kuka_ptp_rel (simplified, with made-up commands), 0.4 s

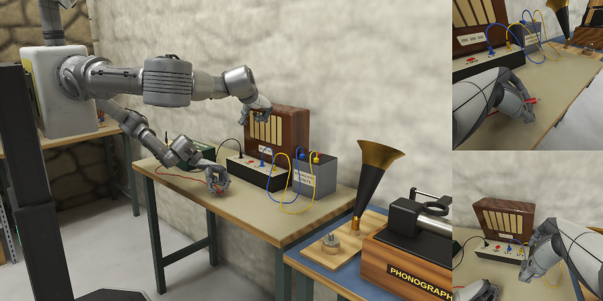R joints 21 92 -31 127 67 -35 69, 573 -359 300, 5 50 -86, 100 -9 1, 20, tips 16 25 122, 17 76 123, 7 47 80, -11 44 71. L joints 45 8 -85 86 6 -48 101, 494 -251 20, -15 -48 -87, -95 30 0, 0, tips 18 -40 121, 20 -61 122, 7 -48 68, -11 -45 61. Torso joints 809. Base. Camera -187 -1340 610, 52 79 -31, 82 -56 -5

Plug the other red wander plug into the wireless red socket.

R: PTP_REL {A1 -0.04, A2 -0.03, A3 -0.04, A4 -0.10, A5 0.06, A6 0.08, A7 -0.12}
R: GRIP(20.3)
L: PTP_REL {A1 0.50, A2 1.33, A3 0.41, A4 3.04, A5 0.75, A6 -1.81, A7 -0.20}
L: SET_thumb({thumb_x -1.2, thumb_y 7.7, thumb_z 2.6})
L: SET_index({index_x -2.0, index_y -6.8, index_z 3.5})
L: SET_middle({middle_x 0.0, middle_y -0.3, middle_z -1.0})
L: SET_ring({ring_x -1.0, ring_y -1.9, ring_z -0.9})
